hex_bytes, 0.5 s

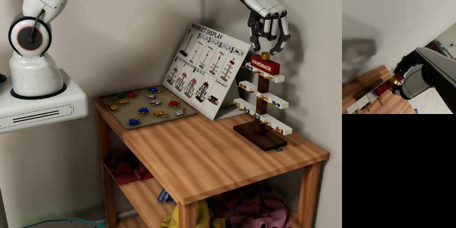R 300 397 1373, 0 100 0, 82 0 -58, 38, tips 21 37 177, 33 96 178, 9 96 178, -14 57 93, -30 55 84. Camera 726, -1 42 91, 100 1 0

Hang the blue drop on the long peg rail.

8007FE780800800801B8B800800800800800800800800800800800800800800800
